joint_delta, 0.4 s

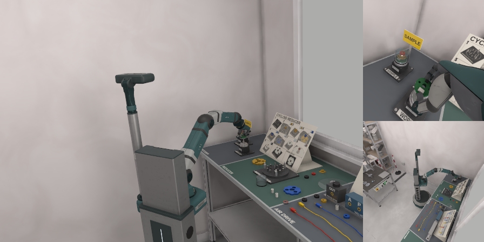R joints 3 44 64 31 31, 810 -8 115, 15 30 -94, 89 -46 0, 26, tips 17 19 106, 16 75 107, 6 45 63. Torso joints 526. Base. Camera -1178 -960 906, 77 57 -28, 57 -82 -11

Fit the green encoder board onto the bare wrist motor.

R500500505492502485t500506499i501494498m500500500 B500500500
